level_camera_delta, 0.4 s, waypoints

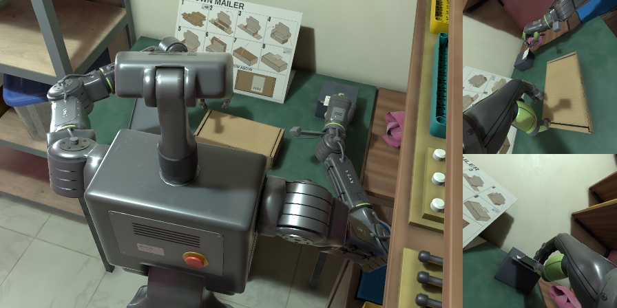R 335 942 1035, 24 63 74, 21 -78 59, 0, tips 15 40 123, 23 52 124, 6 53 124, -10 43 56, -22 42 51. L -33 930 1025, 2 100 2, -99 2 -15, 42, tips 15 -19 125, 23 -75 126, 6 -75 125, -10 -40 66, -21 -39 59. Base. Camera 1889, 1 75 66, 100 -2 0

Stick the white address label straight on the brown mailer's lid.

R490459474508500498500t500505498i499497499m500498499r500500500l500500500 L500501502500500500501t500500500i500500500m500500500r500500499l500500500 B500500500
